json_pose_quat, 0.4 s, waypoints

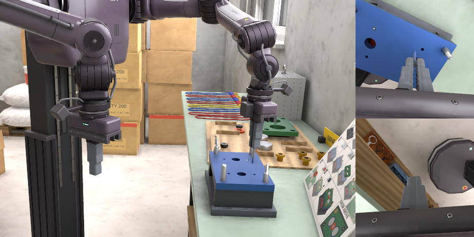R 370 -302 166, 0 0 -100, -100 0 0, 0. L 599 69 172, -1 0 -100, 77 -64 -1, 5. Base. Camera 919 -878 491, -50 83 -26, 85 52 3
{"right": {"position": [0.370, -0.302, 0.166], "rotation": [0.002, -0.709, 0.705, 0.000], "gripper": 0.000}, "left": {"position": [0.599, 0.069, 0.172], "rotation": [0.004, -0.905, -0.424, 0.003], "gripper": 0.005}, "base": [0.000, 0.000, 0.000]}

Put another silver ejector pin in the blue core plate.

{"right": {"position": [0.370, -0.301, 0.166]}, "left": {"position": [0.612, 0.054, 0.155], "rotation": [0.002, -0.905, -0.425, 0.000], "gripper": 0.000}}
